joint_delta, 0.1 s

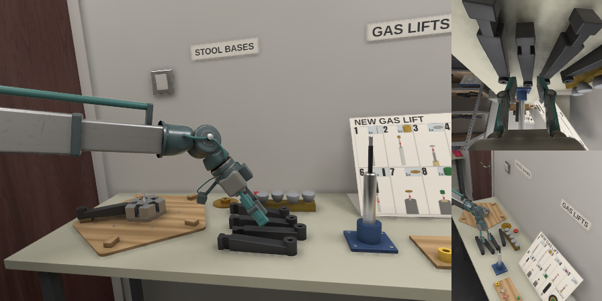R joints 84 79 142 137 -21 -51 40, 77 -837 65, -23 -51 -83, 91 -41 0, 39. Torso joints 662. Base. Camera -498 -563 343, 93 -32 -17, -33 -94 -7

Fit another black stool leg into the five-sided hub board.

R498482502502489520513500 B500500500
